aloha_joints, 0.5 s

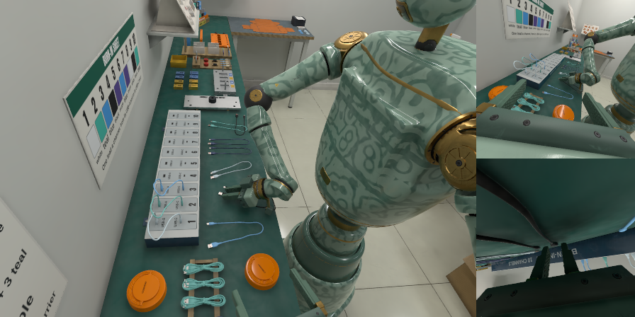R joints 68 3 -129 93 65 -128 10, 422 -93 20, 75 -38 -54, 45 90 -1, 23. L joints 3 52 4 94 157 -93 123, 408 312 227, 22 -95 -21, -97 -23 -1, 110. Torso joints 383. Base. Camera 532 495 717, -17 -73 -66, -99 15 9
[0.048, 0.908, 0.072, 1.635, 2.738, -1.614, 2.149, 1.00, 1.196, 0.058, -2.255, 1.625, 1.128, -2.235, 0.178, 0.21, 0.383, 0.000, 0.000, 0.000]

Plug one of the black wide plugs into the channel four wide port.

[0.048, 0.909, 0.072, 1.636, 2.738, -1.614, 2.150, 1.00, 1.173, 0.075, -2.234, 1.609, 1.082, -2.215, 0.140, 0.21, 0.383, 0.000, 0.000, 0.000]
